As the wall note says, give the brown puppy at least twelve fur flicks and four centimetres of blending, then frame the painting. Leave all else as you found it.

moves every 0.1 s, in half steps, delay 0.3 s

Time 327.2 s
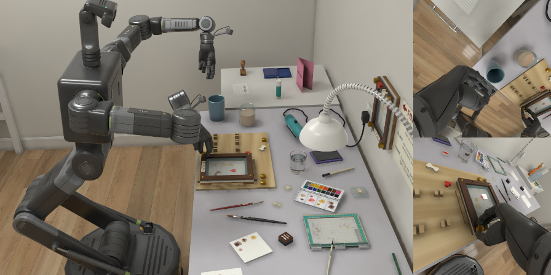C532 R482766653501600501567500425013t515533624i524561625m506561625r490543556l478542551e471702595 L489729754489547412494412454023t515473624i524434625m506434625r490460566l479461559e413685790

Rt500495500i500505500m500506500r500500501l500500501
Rt501493500i500507500m500507500r500498503l501498503
Rt501494500r500497504l500499503
Rr500498507l501498505
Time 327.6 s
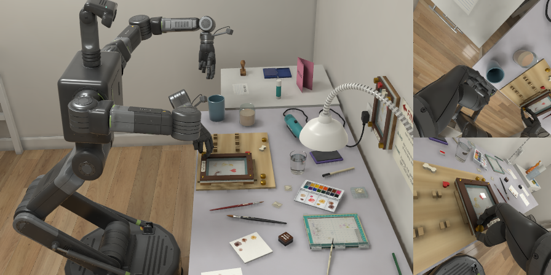C532 R482766653500600500566500424017t514531624i524563625m506564625r490543556l478542551e471701596 L489729753489547412494412454023t515473624i524434625m506434625r490460566l479461559e413685790

Rl500499503
Rr500500504l500500503
Rr500500502l500500502
Rr500500502l501499502
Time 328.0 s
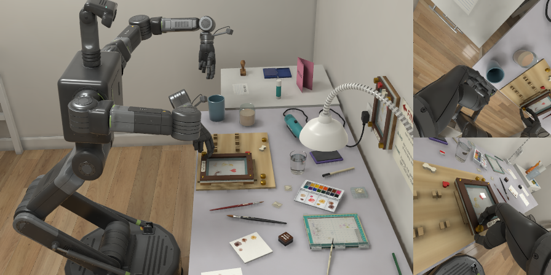C532 R482766653500600500566500424030t515524624i524569625m506570625r490541560l478540554e471701596 L489729753489547412494412454023t515473624i524434625m506434625r490460566l479461559e413685790

Rl501500501
Rl501500501
Rl500500501e498514499
Re495530495
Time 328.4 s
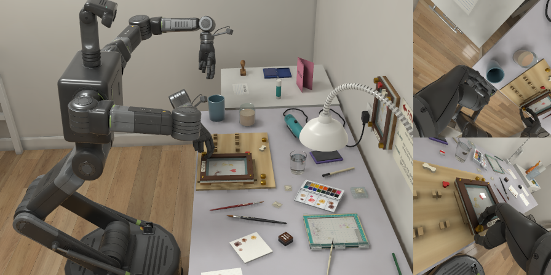C532 R482766653500600500565500424031t515524624i524570625m506570625r490540565l478539558e471701596 L489729753489547412494412454023t515473624i524434625m506434625r490460566l479461559e413685790

R499498496500498500500e492538494
R497492497500466500500e496518474
R497484497500420500500
R497484495500392500500
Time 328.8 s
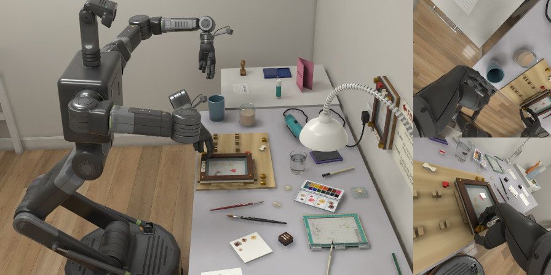C532 R482766653500600500565500424031t515524624i524570625m506570625r490540566l479539560e470704595 L489729754489547412494412454023t515473624i524434625m506434625r490460566l479461559e413685790

R497490495500384500500e489446408
R497496497500380500500e479448400
R498498499502380500500
R498498499502380501500e464458408
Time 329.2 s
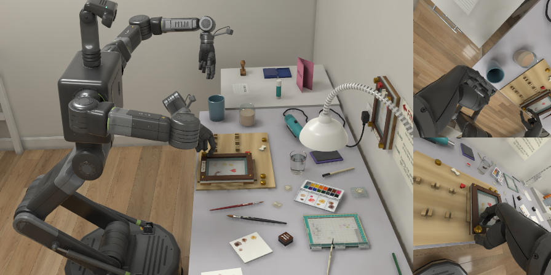C532 R482764652500600500593500462031t515524624i524570625m506570625r490540566l478539560e470702585 L489729753489547412494412454023t515473624i524434625m506434625r490460566l479461559e413685790

R497500497500382502500e469446427
R499496496502402500500
R500496498502426500500
R500496500502442501500e498442511
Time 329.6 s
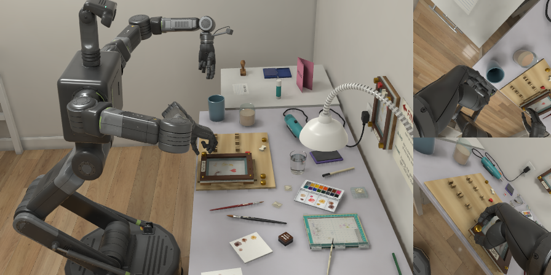C532 R481764652500600499589501546031t515524624i524570625m506571625r490540566l478539560e464692565 L489729753489547412494412454023t515473624i524434625m506434625r490460566l479461559e413685790

R500498500502446501500
R501498498502450500500
R501498498500456500500e504474519
R501498498500460500500e502530491
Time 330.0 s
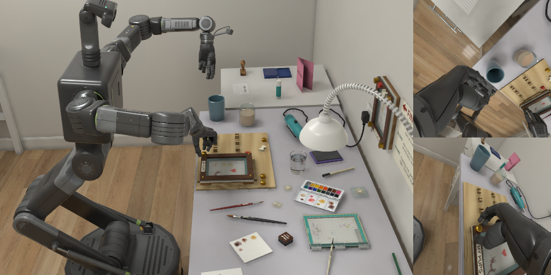C532 R481764652500600499548501588031t515524624i524570625m506571625r490540566l478539560e461680560 L489729753489547412494412454023t515473624i524434625m506434625r490460566l479461559e413685790

R498500499500460500500e500570473
R497498497502460500500
R498496499502460500500e499574486
R498498499500450500500e498584492
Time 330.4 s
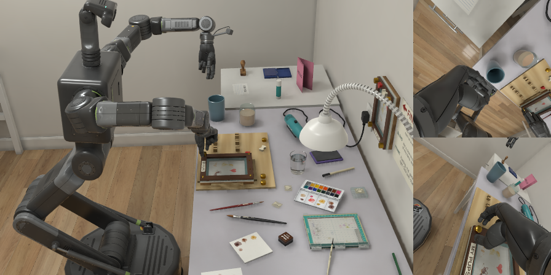C532 R482764652500600499521501598031t515524624i524570625m506571625r490540566l478539560e462675563 L489729754489547412494412454023t515473624i524434625m506434625r490460566l479461559e413685790

R498500499500424500500e506594519
R500500498500400500500
R500498498500386500500
R500496500500380500500
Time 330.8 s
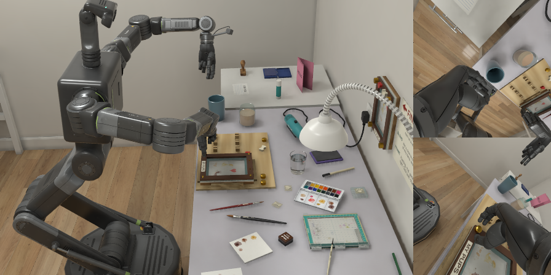C532 R481764652500600500487500599031t515524624i524570625m506571625r490540566l478539560e461691560 L489729753489547412494412454023t515473624i524434625m506434625r490460566l479461559e413685790

R498498500500380500500e533502607
R498500499500382498500t500503501i500498501m500496500
R500500498500380498500t500504501i500497501m500495500e518486607
R500502498498386499500t500505500i500496500m500495500
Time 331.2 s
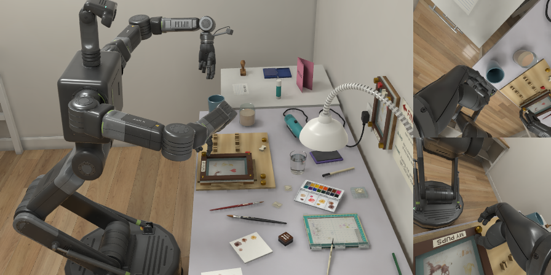C532 R482764652500600500421500561031t515524624i524570625m506571625r490540566l478539560e466702574 L489729753489547412494412454023t515473624i524434625m506434625r490460566l479461559e413685790

R500506498497410497500t500506500i500494500m500495500
R499510496497438497500t500506500i500494500m500495500
R501506496500468498500t500502500i500495500m500495500
Rt500500499i500494500m500495500
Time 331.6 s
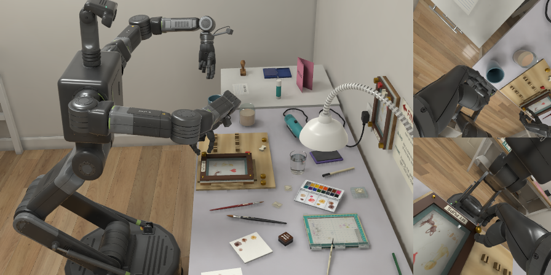C532 R482764652499600501400499492026t515527625i524568626m506567625r490540566l478539560e471701594 L489729754489547412494412454023t515473624i524434625m506434625r490460566l479461559e413685790

Rt500499499i500494500m500495500
R497500497i500494500m500500499
Rt500504499i499498499m500498499
R500500498500504498500t501510498i499498498m500496498r500500498l500500499
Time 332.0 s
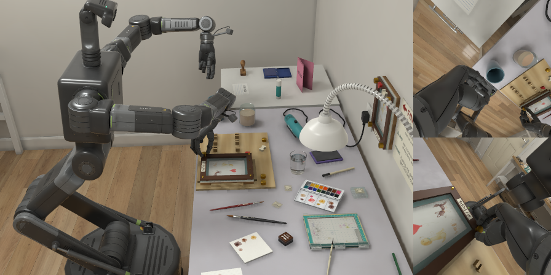C532 R482766652500600501411500455015t515530625i524560626m506560626r490540566l478539560e471701599 L489729753489547412494412454023t515473624i524434625m506434625r490460566l479461559e413685790

R500500498500518500500t501512497i499497498m500495498r500500497l501500497e501496496
R500498498500542500500r500500497
R500498498500574500500t501510498i499496499r500500497l501501497
R497500497500600500500t502510498i499495499m500494498r500500497e494514428
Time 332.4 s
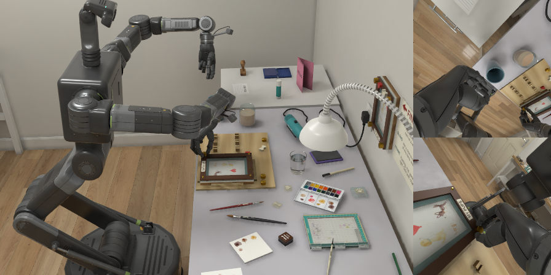C532 R482766652500600500410500456014t515530624i524558626m506559625r490540566l478539559e471701599 L489729753489547412494412454023t515473624i524434625m506434625r490460566l479461559e413685790

R497500497500612500500t502511497i499494498m499493497r500500497l500500498
R499498496500614500500t503513496r500500497l500500498e481506402
R499498496500614500500m499492497l500500498
R499498496502614500500i498494498m500492497r500501497l500501498e469492400
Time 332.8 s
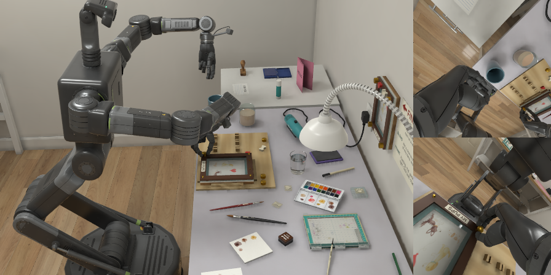C532 R482766652500600500400500503012t514531624i524557625m507559625r490540562l479540556e470702590 L489729753489547412494412454023t515473624i524434625m506434625r490460566l479461559e413685790

R499500496501612498500t503511497l500501498
R499500496501608498500e470468425
R497500497502590500500r500501499l500501499e481454451
R499500496500574500500
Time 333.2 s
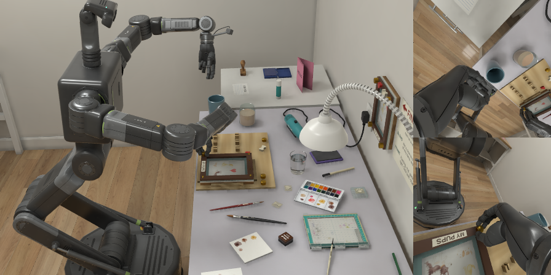C532 R482766652500600499434500575011t514532624i524558625m506560626r490540559l479540553e465703570 L489729754489547412494412454023t515473624i524434625m506434625r490460566l479461559e413685790

R499500496500564500500
R497500497500562498500r499501499l500500499
R497500495500558498500e500464500
R497500495500556500500
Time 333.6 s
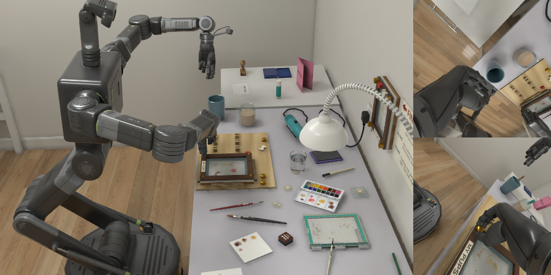C532 R481766652500600500488500599012t515532624i524558626m506560626r490541557l478541552e461694559 L489729753489547412494412454023t515473624i524434625m506434625r490460566l479461559e413685790

R497500497500556500500
R497500497500560498500
R497500497498576499500
R497500497498594499500e513556532
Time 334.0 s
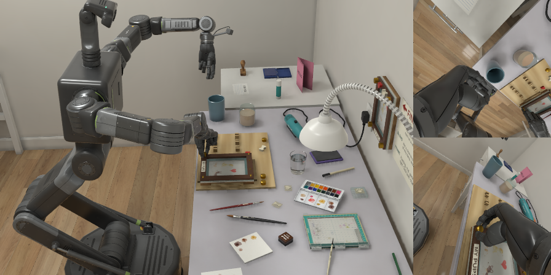C532 R481766652499600500536500593012t515532624i524558626m506560626r490542556l478542551e460689557 L489729754489547412494412454023t515473624i524434625m506434625r490460566l479461559e413685790

R498500499500606498500
R498500499500612498500e529550582
R498500499498614499500
R498500499498616499500e527544609
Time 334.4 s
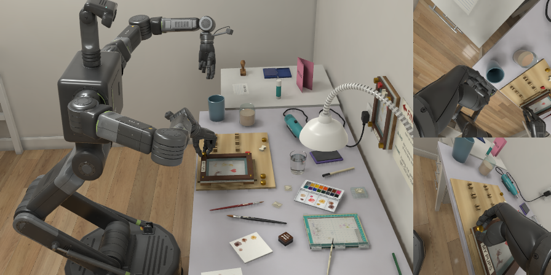C532 R481766652499600500578501562012t515533624i524559626m506560626r490542556l478542551e460699559 L489729753489547412494412454023t515473624i524434625m506434625r490460566l479461559e413685790

R496500499498616500500e528512613
R496500499498612500500e527474609
R496498499496592499500t500510497i498492497r500501500e521460590
R496498499496566499500t500508498i499493498m500493497e513464565
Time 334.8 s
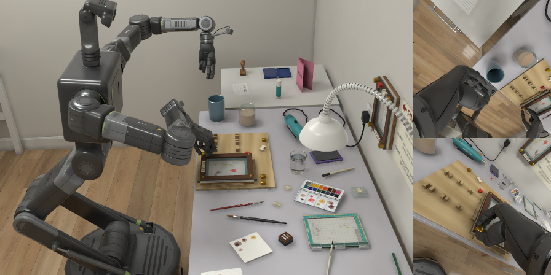C532 R482766652499600501599501486012t516532624i524558626m506560626r490542556l478542551e466709576 L489729753489547412494412454023t515473624i524434625m506434625r490460566l479461559e413685790

R496498499498536500500t500503499i500498499m500497499e508470535
Rt501500500i500501500m500501500r500499500
Rt501499500i500502500m500501500e502488508
Rt500498500i499502500m500502500
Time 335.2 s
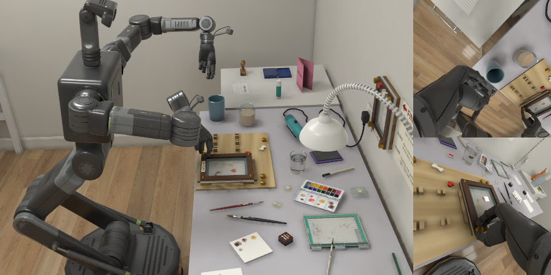C532 R482766652500600500570500428012t515532624i524558626m506560626r490543556l478542551e470703594 L489729754489547412494412454023t515473624i524434625m506434625r490460566l479461559e413685790

Rt500497500i499502500m500502500
Rt500495500i499505500m500506500r500500501l500500501
Rt500492500i500511499m500508499r500499504l501498503
Rt499495500i500509499l501498505
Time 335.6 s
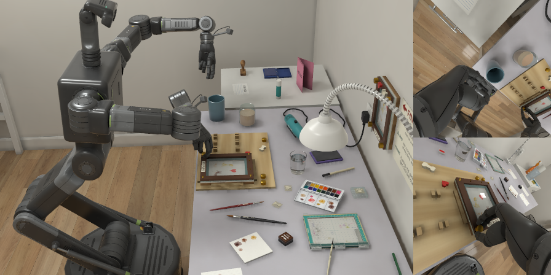C532 R481766652500600500566500425016t516531624i524561626m506562626r490542556l478541551e471700596 L489729753489547412494412454023t515473624i524434625m506434625r490460566l479461559e413685790

Ri500504499r500499507l501499503
Rl501499505
Ri500499500r500500504
Rr500500502l500500503
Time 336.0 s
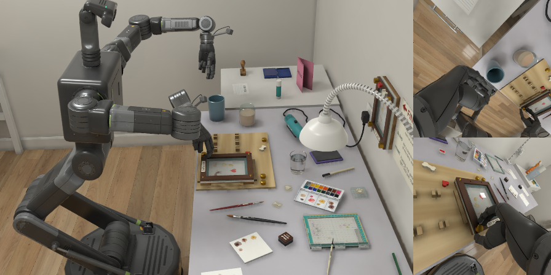C532 R481766652500600500566500425032t515523624i524571625m506570625r490541559l478540554e471700596 L489729753489547412494412454023t515473624i524434625m506434625r490460566l479461559e413685790

hold
Rr500500501l500500501
hold
Re498514499
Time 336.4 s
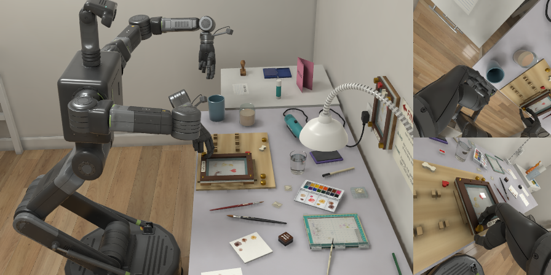C532 R481766652500600500566500425033t515523624i524571625m506571625r490541565l479539558e471700596 L489729753489547412494412454023t515473624i524434625m506434625r490460566l479461559e413685790

Re495530495
Re494540493
R499492496500466500500e496520472
R499486494500420500500e499480443
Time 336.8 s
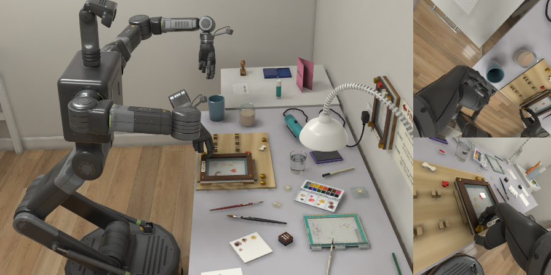C532 R481766652500600500566500425033t515523624i524571625m506571625r490541566l478539559e471701595 L489729753489547412494412454023t515473624i524434625m506434625r490460566l479461559e413685790

R497484495502392500500e496450421
R495492495502384500500e489446408
R497496497500382500500e479450400
R497498497500382500500
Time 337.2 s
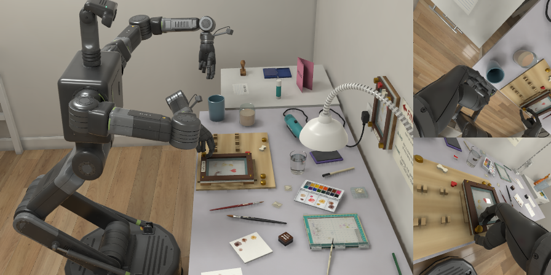C532 R482765652499600500577500437033t515523624i524571625m506571625r490541566l478539559e470704589 L489729754489547412494412454023t515473624i524434625m506434625r490460566l479461559e413685790

R498498499502380500500e464454408
R497500497502382501500
R500496498502400501500
R501496498502428500500e491448488
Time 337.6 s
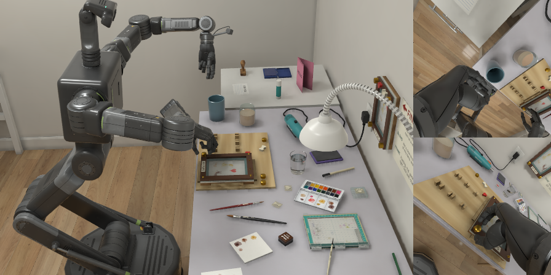C532 R481764652499600499597501525033t515523624i524571625m506571625r490541566l478539559e466694569 L489729753489547412494412454023t515473624i524434625m506434625r490460566l479461559e413685790

R500498500502444500500
R500498498500450502500
R500496498500450502500
R501496498502456500500e503454530
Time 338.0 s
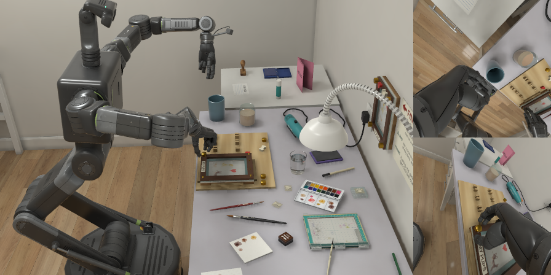C532 R481764651500600499557501582033t515523624i524571625m506571625r490541566l478539559e461683560 L489729753489547412494412454023t515473624i524434625m506434625r490460566l479461559e413685790

R502498500501462498500e501512498 Le500496500
R500498498502462500500e500560471
R495504495500462502500e498582466
R500494498500462500500e497574476
